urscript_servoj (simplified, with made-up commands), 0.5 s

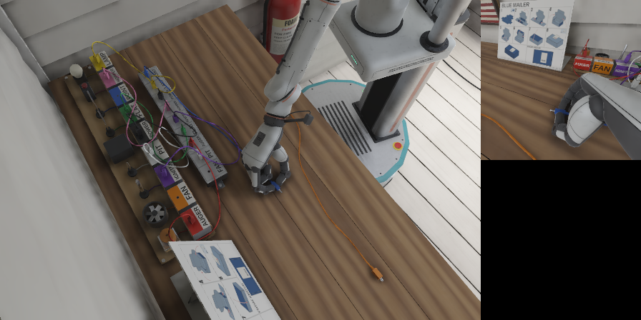R joints -26 41 112 -39 -31 81, 577 407 -2, -15 53 -83, 96 29 1, 0, tips 26 50 154, 27 80 156, 9 62 101, -14 57 90, -30 56 81. Torso joints 582. Base. Camera 834 835 1119, -15 -44 -89, -94 34 0
servoj([-0.4597, 0.7191, 1.9560, -0.6878, -0.5471, 1.4224])
rq_move(255)
set_thumb([0.026, 0.050, 0.154])
set_index([0.027, 0.080, 0.156])
set_middle([0.009, 0.062, 0.101])
set_ring([-0.014, 0.057, 0.090])
set_little([-0.030, 0.056, 0.081])
set_torso([0.582])
set_base([0.000, 0.000, 0.0000])

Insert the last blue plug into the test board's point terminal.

servoj([-0.4579, 0.6629, 1.9731, -0.7558, -0.5207, 1.4813])
set_thumb([0.025, 0.051, 0.153])
set_index([0.026, 0.078, 0.155])
set_middle([0.009, 0.062, 0.095])
set_ring([-0.014, 0.058, 0.085])
set_little([-0.029, 0.057, 0.077])
set_base([0.000, 0.000, -0.0003])
